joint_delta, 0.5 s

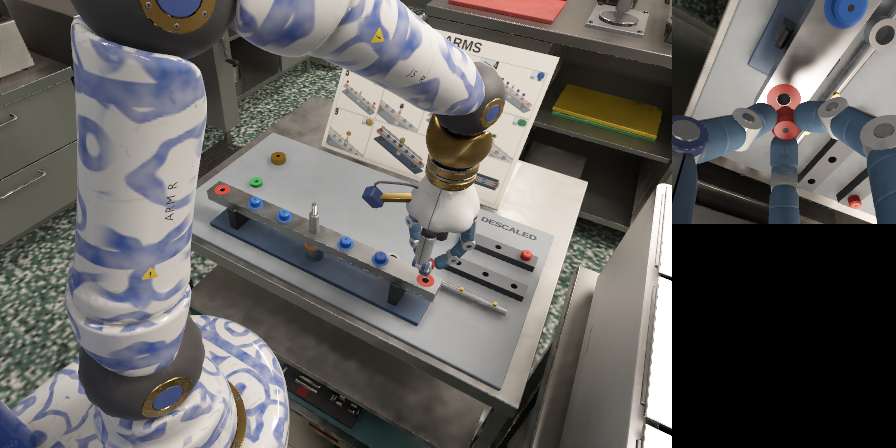R joints 19 10 -8 115 1 56 -28, 400 -172 122, 0 -1 -100, 100 0 0, 13, tips 0 -14 146, 14 8 146, -12 7 146. Torso joints 518. Base. Camera -49 -270 598, 64 36 -68, 51 -86 3

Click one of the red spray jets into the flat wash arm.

R503524500519505458493488t500508496i490494495m510494494 B500500500
